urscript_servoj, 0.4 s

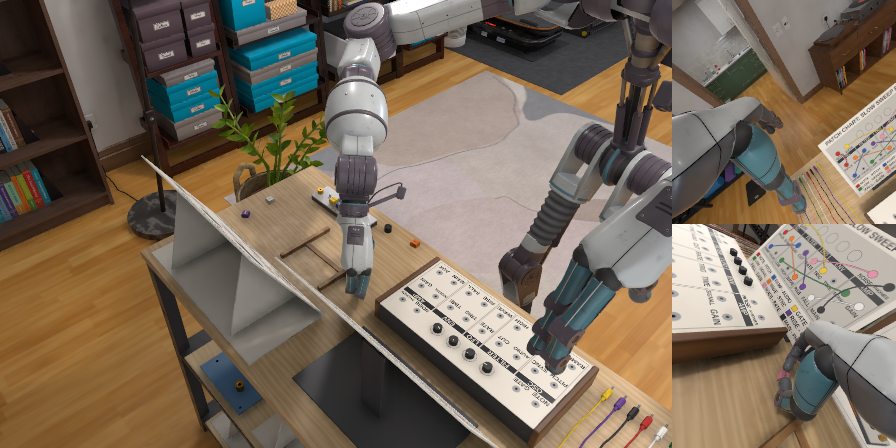R joints 82 36 -93 90 67 -37 7, 719 -24 16, 0 0 -100, 61 79 0, 3, tips 24 40 133, 27 73 135, 9 54 84. L joints 99 64 -60 88 73 -80 20, 771 488 483, 0 0 -100, -100 0 0, 119, tips 22 14 152, 30 -130 154, 6 -130 154. Torso joints 534. Base. Camera 1186 668 936, -38 -65 -66, -86 52 -1
servoj([1.4301, 0.6320, -1.6197, 1.5744, 1.1650, -0.6528, 0.1303]) # right
rq_move(248) # right
set_thumb([0.024, 0.040, 0.133]) # right
set_index([0.027, 0.073, 0.135]) # right
set_middle([0.009, 0.054, 0.084]) # right
servoj([1.7221, 1.1168, -1.0396, 1.5325, 1.2715, -1.4027, 0.3553]) # left
rq_move(0) # left
set_thumb([0.022, 0.014, 0.152]) # left
set_index([0.030, -0.130, 0.154]) # left
set_middle([0.006, -0.130, 0.154]) # left
set_torso([0.534])
set_base([0.000, 0.000, 0.0000])

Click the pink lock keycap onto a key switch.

servoj([1.4388, 0.6445, -1.6137, 1.5934, 1.1724, -0.6663, 0.1303]) # right
rq_move(254) # right
set_thumb([0.025, 0.047, 0.130]) # right
set_index([0.028, 0.066, 0.132]) # right
set_middle([0.009, 0.054, 0.080]) # right
servoj([1.7218, 1.1164, -1.0398, 1.5314, 1.2713, -1.4024, 0.3546]) # left
